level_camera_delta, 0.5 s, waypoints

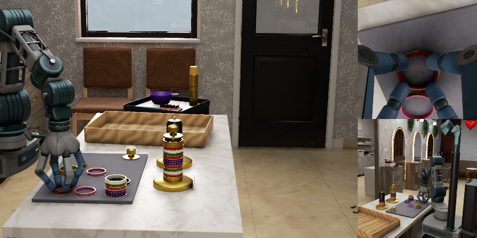R -330 569 1612, 0 100 0, 87 0 50, 40, tips 0 -29 155, 30 0 155, 0 30 156, -29 0 155. Base. Camera 1494, 0 23 97, 100 0 0

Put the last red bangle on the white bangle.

R533458496500500500485t500505498i491500497m500490496r508500497 B500500500
